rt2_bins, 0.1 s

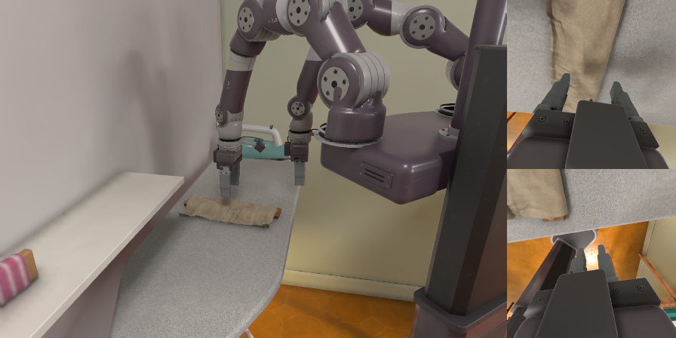R 360 72 972, -3 -4 -100, 78 -63 0, 24. L 448 265 953, 0 1 -100, 72 -70 -1, 76. Base. Camera -446 689 1410, 81 -46 -37, -49 -87 0

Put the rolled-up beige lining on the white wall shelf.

0 128 128 128 127 128 128 189 128 128 128 128 128 128 48 128 128 128
